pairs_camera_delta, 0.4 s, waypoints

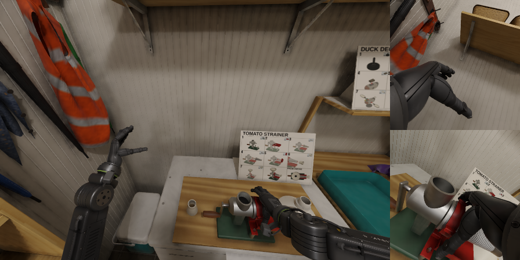R 234 296 494, -14 70 70, 8 -70 71, 81, tips 12 -23 96, 18 101 97, 3 102 98, -11 102 95, -23 95 80. L -211 31 476, 69 -40 61, 61 78 -18, 81, tips 13 10 103, 18 -89 104, 3 -90 105, -11 -90 102, -24 -88 86. Base. Camera 686, 0 -84 -54

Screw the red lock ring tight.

R: position x=-2 y=+3 z=+4 rotation rx=+31.6 ry=+0.4 rz=-2.2 thumb thumb_x=+0 thumb_y=+4 thumb_z=+2 index index_x=+0 index_y=-1 index_z=+0 middle middle_x=+0 middle_y=-1 middle_z=+0 ring ring_x=+0 ring_y=-4 ring_z=+3 little little_x=-1 little_y=+0 little_z=+0 | L: position x=+0 y=+0 z=+1 rotation rx=+0.0 ry=+0.0 rz=+0.0 thumb thumb_x=+0 thumb_y=+0 thumb_z=+0 | base forward=+0 left=+0 turn_left=+0.0
